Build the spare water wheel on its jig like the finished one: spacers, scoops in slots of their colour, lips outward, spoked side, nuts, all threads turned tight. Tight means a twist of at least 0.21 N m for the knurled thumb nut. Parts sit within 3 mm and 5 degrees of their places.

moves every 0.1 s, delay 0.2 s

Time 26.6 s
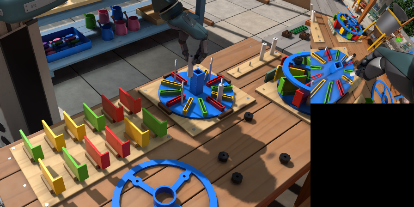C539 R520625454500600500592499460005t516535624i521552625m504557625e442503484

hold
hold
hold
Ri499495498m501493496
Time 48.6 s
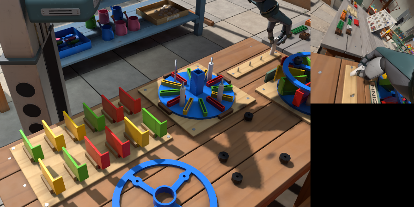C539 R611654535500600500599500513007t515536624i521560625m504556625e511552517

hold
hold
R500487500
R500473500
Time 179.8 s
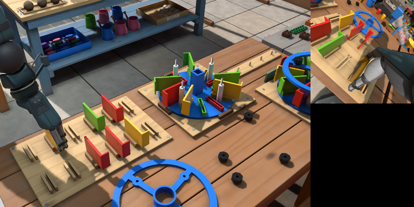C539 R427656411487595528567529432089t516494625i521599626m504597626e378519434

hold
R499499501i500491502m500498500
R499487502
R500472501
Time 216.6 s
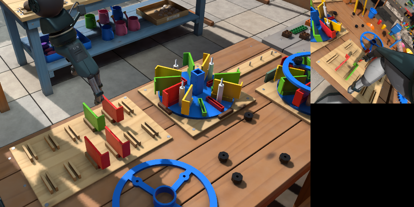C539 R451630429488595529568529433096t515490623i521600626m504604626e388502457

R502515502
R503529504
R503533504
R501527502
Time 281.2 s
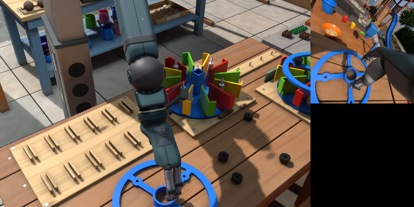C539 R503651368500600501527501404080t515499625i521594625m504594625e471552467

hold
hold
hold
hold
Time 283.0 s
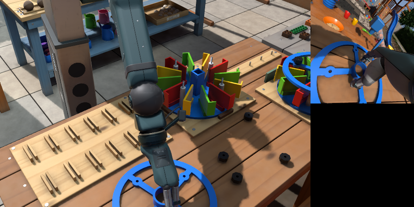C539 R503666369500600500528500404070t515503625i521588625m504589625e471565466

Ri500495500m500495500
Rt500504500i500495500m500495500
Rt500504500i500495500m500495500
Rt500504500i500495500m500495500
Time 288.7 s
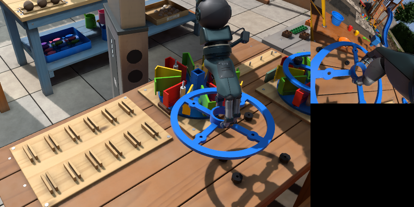C539 R538631403500600500518500402048t515513625i522575625m504576626e517521497

R497500554500498501500
R496500555501498501500
R496500555501498501500
R496499554
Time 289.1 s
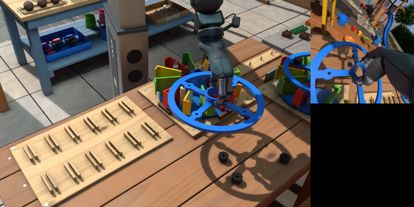C539 R536631427499600499521499402048t515513625i522575625m504576626e516506508

R495500554501498500500
R494500554501498501500
R494500553500498501500
R494502549500498501500
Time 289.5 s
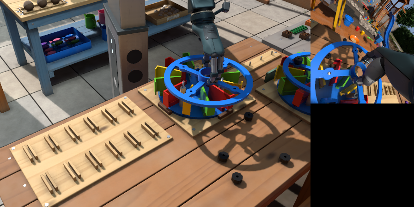C539 R534631447499600499523499403048t515513625i522575625m504576626e516500515

R495509535
R497515518
R499511507501500500500
R500504501501500500500
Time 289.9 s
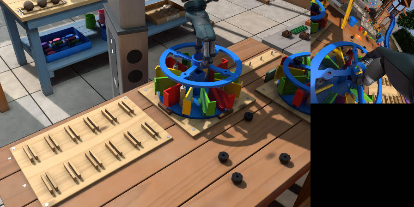C539 R531633468498600499526499403048t515513625i522575625m504576626e516497519

hold
R500499500
hold
hold
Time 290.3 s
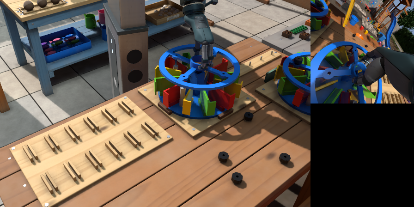C539 R531635469498600499526500403048t515513625i522575625m504576626e516497518

R500500500
R500502500
R500504499t503528494i498482496m501489497
R500505499
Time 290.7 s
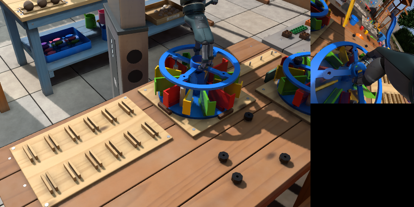C539 R531635469498600500526500403048t515513625i522575625m504576626e516497518

R500505500
R500505500
R500506500
R500506500
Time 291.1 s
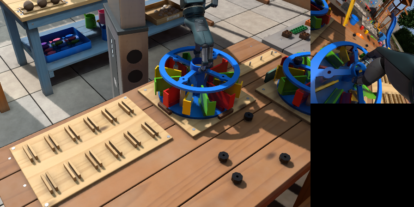C539 R531638469498600500526500403048t516513624i520575625m504576626e517499516

R500505500
R499505500
R499506500
R500505500
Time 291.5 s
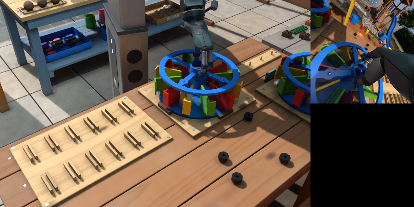C539 R532640469498600500526500404048t515513624i520575625m504576626e517501514

R500505500
R500505500
hold
hold
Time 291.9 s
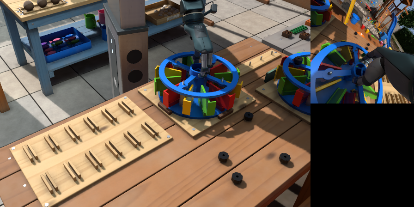C539 R532643469498600500526500404048t515513624i520575625m504576626e518504511

hold
R499501500t502516498i500490498m501494498
Rt500501500i500499500m500499500
Rt500498500i500502500m500502500
Rt500496500i500504500m500504500
Rt500493500i500510500m500511500
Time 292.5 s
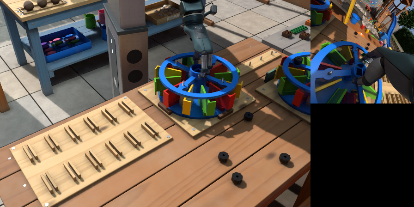C539 R532643469498600499526500403051t515510624i521576625m504577626e518504511

R500500500t500484500i500519500m500518500
Rt500490500i500515500m500514500
Rt500495500
hold
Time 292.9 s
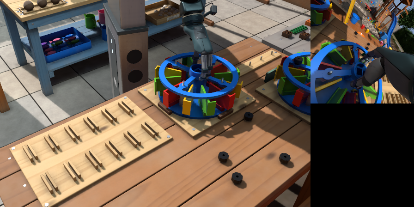C539 R531643469498600500526500403080t515498625i521593626m504593626e518504511

Rt500501500
R500494500
R500483500
R500476500
R500476501
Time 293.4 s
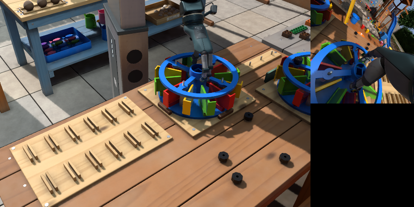C539 R531642469498600500526500403081t515499625i521595625m504594626e517501513

R500483501
hold
R500498499
hold
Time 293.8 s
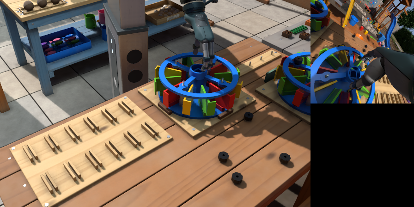C539 R531633469498600499526500403081t515499625i521595625m504594626e516496520

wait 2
Rm500499500
Rt501498500i499503500m500489499
Rt501494500i497507500m500464484
Rt500491499i495509499m501455465
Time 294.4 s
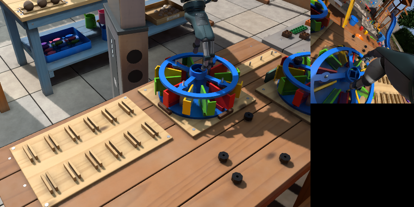C539 R531633469498600500526500403081t515499625i521595625m504594626e515496520

Rt500491498i496507498m502463454
Rm502482464
Rm501495482
Rt500499500m500499494
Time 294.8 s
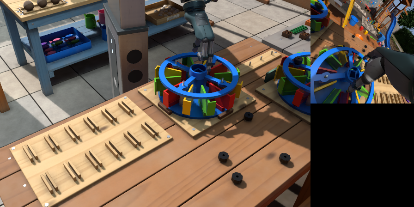C539 R531633469498600500526500403071t515490624i516604624m505549594e515496520

Rm500500498
hold
R501500495t500512501i499493500
R505500481i499489500
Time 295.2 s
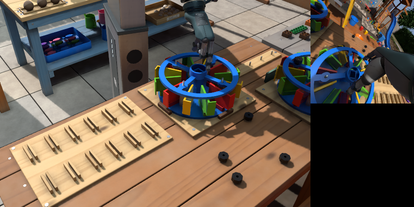C539 R531633469498600500526500403070t515487623i516601625m506544575e515496520

R508501465t500515501
R511500452t500513500i500490499
R511500447500501500500t500513500i500489500
R511500445500501499500t500512500i500488500
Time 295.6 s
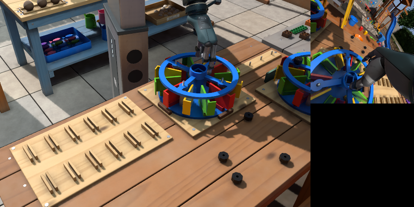C539 R533633461498600500526500403053t515500624i515591625m506544575e516498518

R511500444t500504500i500495500m500500499
R511500444499501499500t500499500
R511500445t500503500i500498500
R511500445t500503500
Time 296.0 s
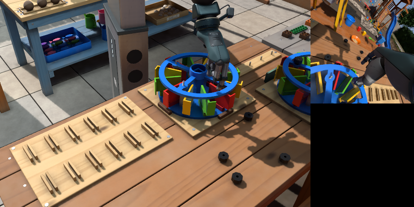C539 R538633438498600500525501403033t515513624i515579625m506544574e518505509

R511500444500501500500t500504500m500500501
R510500444t501507499i501492499m500500499
R510501444499501499500t500501500i500499500m500500501
R509504445i500501500
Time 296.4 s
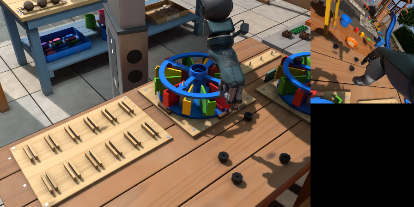C539 R543633414499600501524501403031t515515624i515577625m506544574e520517500

R509511449499501499500m500500501
R507524460t500499500
R505536473
R502542486
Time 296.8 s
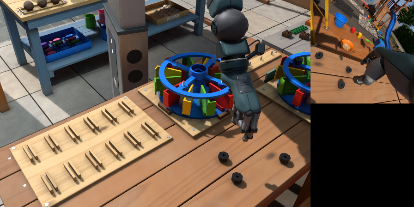C539 R547635391499600501522501403029t515516624i515576625m506544575e521536491

R501543495
R500536499
R500526500
R500513501
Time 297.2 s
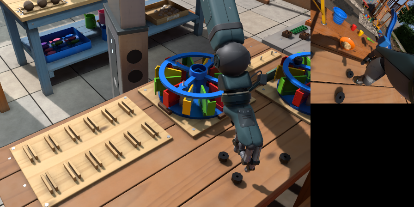C539 R549652383499600501522501402029t515516624i515577625m506544575e522557486

hold
hold
hold
R500509499
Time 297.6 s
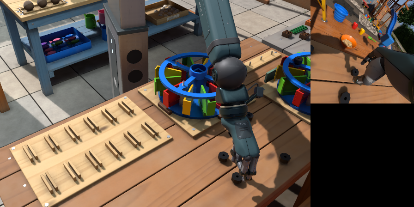C539 R549659383500600500522500402029t515516624i515577625m506544575e522562485

R499519499
R499522500500501500500
R499517500
R500510500
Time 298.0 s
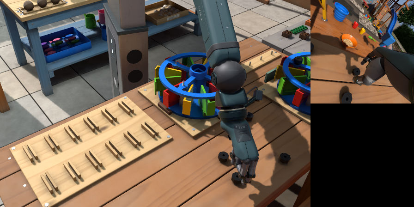C539 R549664383500600500522500402029t515516624i515577625m506544575e522569485

R500504500499500500500
hold
R500499500t500505500i500496500
hold
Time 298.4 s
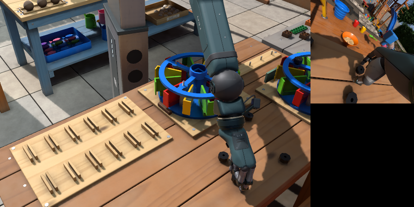C539 R549668383500600500521500402029t515516624i515577625m506544575e522572486

Rt500505500i500496500
Rt500504500i500496500
Rt500504500i500496500
Ri500496500
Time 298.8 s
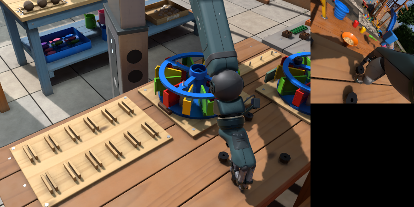C539 R549667383500600500521500402023t515521624i515573625m506544575e522571486

Rt500504500i500496500
Rt500504500i500496500
Rt500504500i500496500
Rt500504500i500496500
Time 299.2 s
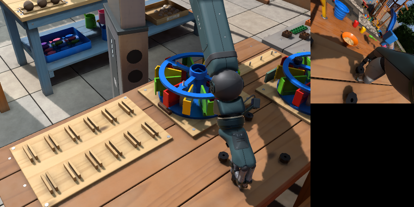C539 R549667383500600500521500402016t515525624i516569625m506544575e522571486

Rt500504500i500496500
Rt500502499i500497499
Rt500507498i501493498m500500497
Rt500512496i501488496
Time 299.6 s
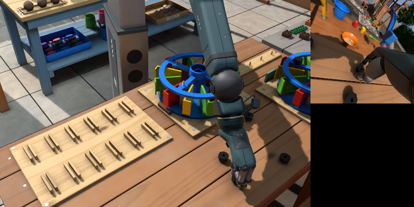C539 R549667383500600500521500402013t516527625i515566626m506544575e522571486

Rm500500497
Rt501512497i502488497m500500497
Rm500500497
Rm500500497
